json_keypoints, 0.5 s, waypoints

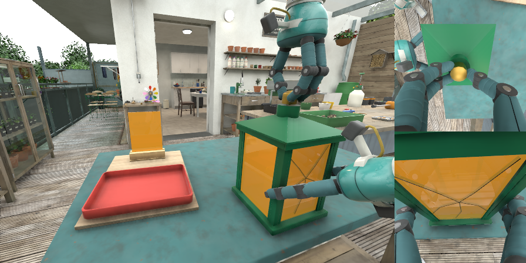R 542 0 86, 54 61 -58, 75 -66 1, 126, tips 0 -78 143, 12 73 145, -12 71 147. L 582 49 258, 1 2 -100, 70 71 2, 17, tips 0 17 144, 12 -17 146, -12 -17 146. Base. Head 29 16. Camera 190 45 278, 84 46 -28, 48 -88 0
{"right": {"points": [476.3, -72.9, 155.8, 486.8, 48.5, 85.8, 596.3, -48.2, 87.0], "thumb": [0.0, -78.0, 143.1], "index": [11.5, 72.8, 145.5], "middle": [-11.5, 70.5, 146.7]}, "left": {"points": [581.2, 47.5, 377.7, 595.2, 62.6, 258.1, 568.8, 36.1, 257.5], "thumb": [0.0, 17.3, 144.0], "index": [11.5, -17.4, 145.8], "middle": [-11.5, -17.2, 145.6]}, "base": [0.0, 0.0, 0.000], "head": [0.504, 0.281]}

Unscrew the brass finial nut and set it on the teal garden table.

{"right": {"points": [476.2, -72.9, 155.6, 490.3, 45.6, 85.6, 593.1, -45.7, 86.7], "thumb": [0.0, -67.7, 146.9], "index": [11.5, 64.8, 148.5], "middle": [-11.5, 62.4, 149.5]}, "left": {"points": [579.1, 48.0, 378.9, 576.3, 59.7, 259.0, 583.8, 38.5, 258.8], "thumb": [0.0, -7.7, 132.0], "index": [11.5, 3.6, 137.8], "middle": [-11.5, 2.9, 137.5]}, "base": [-0.1, -0.2, 0.000]}
